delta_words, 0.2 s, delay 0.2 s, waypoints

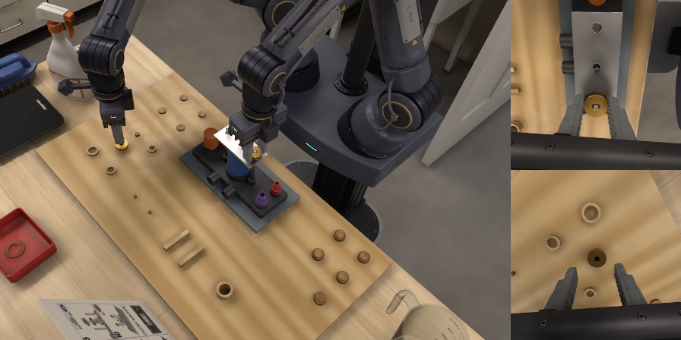R -256 931 777, 0 100 0, -21 0 98, 46. L 54 849 667, 0 100 -1, 78 0 63, 28. Base. Camera 1014, 5 81 59, 100 -6 0

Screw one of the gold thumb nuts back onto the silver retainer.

R right 0 tipaway 0 L left 1 down 1 away 1 tipaway 1 cw 30 close 28 B501500500
